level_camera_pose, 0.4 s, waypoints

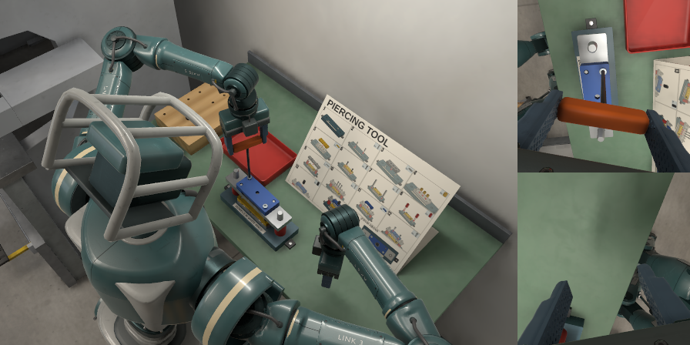R 143 1008 473, 1 100 0, -31 0 -95, 66. L -51 895 763, 2 100 0, 92 -2 39, 79. Base. Camera 1160, -2 80 60, 100 2 0
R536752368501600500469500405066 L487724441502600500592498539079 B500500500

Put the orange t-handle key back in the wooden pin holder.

L487721441503600501588497548070
